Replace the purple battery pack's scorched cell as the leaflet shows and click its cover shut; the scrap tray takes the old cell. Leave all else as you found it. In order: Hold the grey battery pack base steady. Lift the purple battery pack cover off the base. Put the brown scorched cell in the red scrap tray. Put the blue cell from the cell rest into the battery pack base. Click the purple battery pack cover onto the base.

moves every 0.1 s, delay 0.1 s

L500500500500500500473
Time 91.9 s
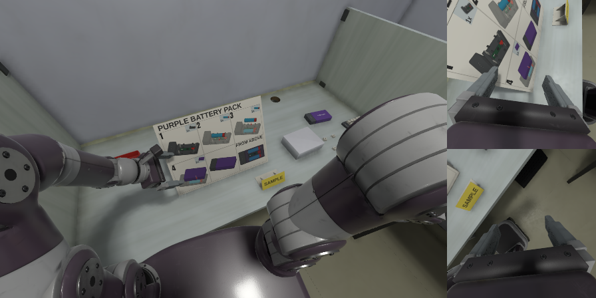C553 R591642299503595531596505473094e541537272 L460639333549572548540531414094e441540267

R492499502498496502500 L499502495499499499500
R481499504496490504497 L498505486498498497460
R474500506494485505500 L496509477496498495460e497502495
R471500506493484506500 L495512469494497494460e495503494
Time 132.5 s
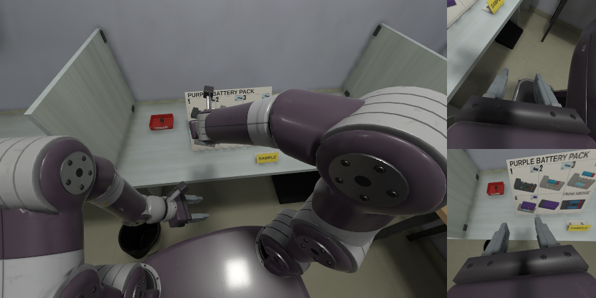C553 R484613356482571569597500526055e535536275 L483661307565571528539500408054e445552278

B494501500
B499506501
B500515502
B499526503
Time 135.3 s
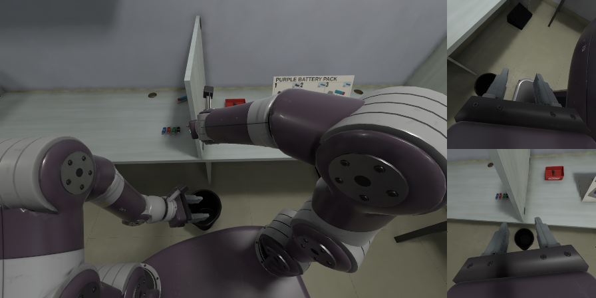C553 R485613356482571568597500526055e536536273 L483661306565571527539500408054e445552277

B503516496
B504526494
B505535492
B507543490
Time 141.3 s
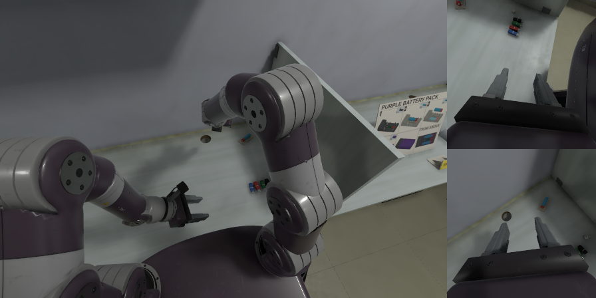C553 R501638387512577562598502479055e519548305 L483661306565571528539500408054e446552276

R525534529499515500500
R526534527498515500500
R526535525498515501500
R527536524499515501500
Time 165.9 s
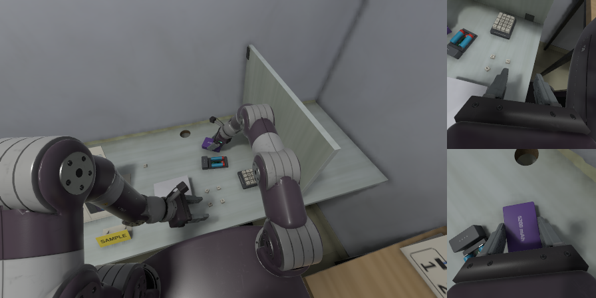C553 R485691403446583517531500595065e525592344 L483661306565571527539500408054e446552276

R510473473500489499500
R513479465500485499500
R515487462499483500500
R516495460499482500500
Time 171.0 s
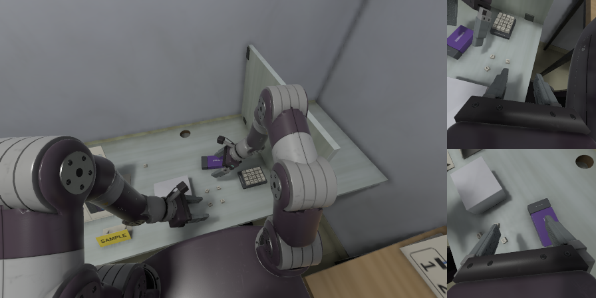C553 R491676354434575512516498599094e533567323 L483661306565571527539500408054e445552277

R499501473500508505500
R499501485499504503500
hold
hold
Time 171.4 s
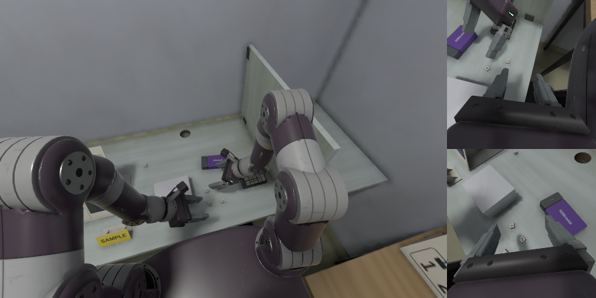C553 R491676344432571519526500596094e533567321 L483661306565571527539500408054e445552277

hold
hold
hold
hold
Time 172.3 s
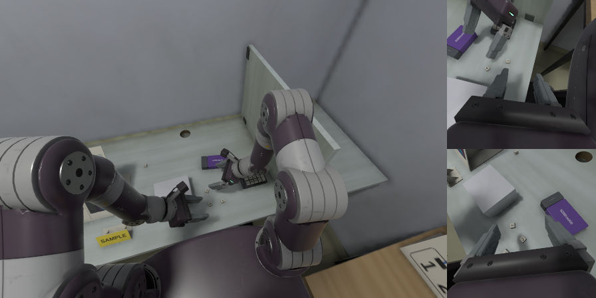C553 R491676344432571518526500597094e533567321 L483661306565571527539500408054e445552277

done
